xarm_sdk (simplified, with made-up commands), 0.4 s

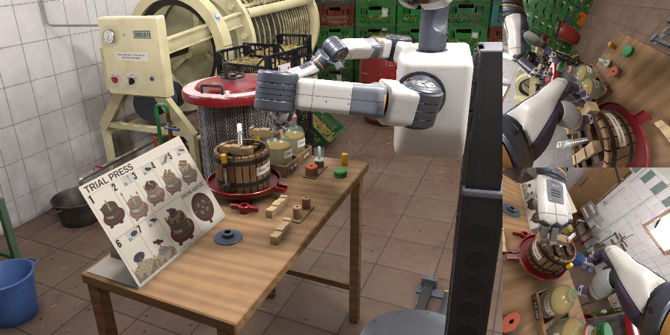R 508 -215 1087, 34 0 -94, 76 59 28, 32, tips 15 23 125, 24 70 125, 7 70 125, -10 40 66, -22 39 59. L 513 -57 1014, 36 -10 -93, 17 98 -5, 19, tips 15 -31 124, 24 -66 125, 6 -66 125, -10 -42 56, -22 -41 51. Base. Camera 25 1417 1530, 35 -86 -38, -93 -35 -7
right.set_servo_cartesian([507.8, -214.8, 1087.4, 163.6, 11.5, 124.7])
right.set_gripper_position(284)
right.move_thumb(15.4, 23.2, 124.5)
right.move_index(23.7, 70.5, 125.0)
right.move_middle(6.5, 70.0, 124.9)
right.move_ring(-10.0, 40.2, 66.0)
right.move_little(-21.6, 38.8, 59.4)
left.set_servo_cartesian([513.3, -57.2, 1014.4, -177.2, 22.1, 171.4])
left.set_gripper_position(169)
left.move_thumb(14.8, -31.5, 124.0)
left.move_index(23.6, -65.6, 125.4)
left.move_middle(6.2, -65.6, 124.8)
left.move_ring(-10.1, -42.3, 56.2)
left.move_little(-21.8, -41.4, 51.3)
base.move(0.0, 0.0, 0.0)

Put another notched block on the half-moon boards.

right.set_servo_cartesian([508.0, -214.2, 1087.8, 163.6, 11.4, 124.8])
right.set_gripper_position(287)
right.move_thumb(15.6, 23.2, 124.5)
right.move_index(23.7, 70.4, 125.0)
right.move_middle(6.5, 70.0, 125.0)
right.move_ring(-10.1, 40.2, 65.5)
right.move_little(-20.7, 38.9, 58.6)
left.set_servo_cartesian([592.1, -77.8, 998.4, -177.0, 22.9, 171.6])
left.set_gripper_position(41)
left.move_thumb(16.8, -47.4, 118.8)
left.move_index(22.7, -57.7, 122.6)
left.move_middle(6.0, -58.3, 122.1)
left.move_ring(-10.6, -41.8, 56.6)
left.move_little(-21.0, -40.5, 52.0)
base.move(0.1, 0.2, 0.0)
